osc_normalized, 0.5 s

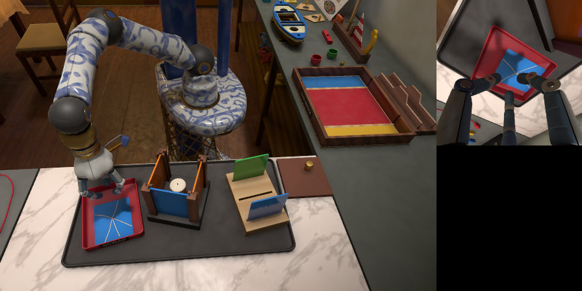R 415 -400 109, 8 -1 -100, 99 -9 8, 31, tips 0 -24 147, 20 12 146, -20 12 146. Base. Camera 869 -285 737, -59 27 -76, 39 92 3

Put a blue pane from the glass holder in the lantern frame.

[0.207, 0.380, 0.582, 0.000, 0.024, -0.015, 0.79, 0.000, 0.029, 0.008, -0.017, -0.013, 0.008, 0.017, -0.012, 0.008, 0.000, 0.000, 0.000]
